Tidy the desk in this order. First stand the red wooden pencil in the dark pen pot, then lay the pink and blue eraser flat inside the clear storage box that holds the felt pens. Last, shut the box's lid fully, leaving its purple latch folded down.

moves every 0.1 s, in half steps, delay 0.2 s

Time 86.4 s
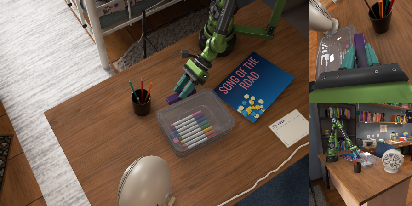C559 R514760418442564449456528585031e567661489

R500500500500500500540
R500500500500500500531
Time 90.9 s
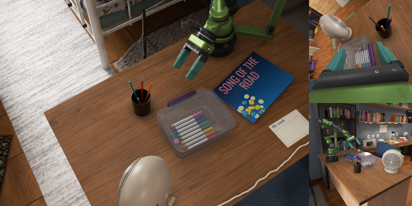C559 R517731422446561442458541581085e547662525

hold
hold
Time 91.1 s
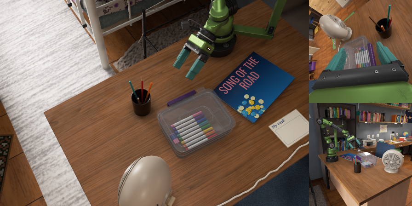C559 R517731422446561442458541581085e547662525

hold
hold
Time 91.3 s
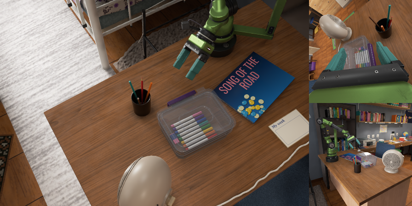C559 R517731422446561442458541581085e547662525

done
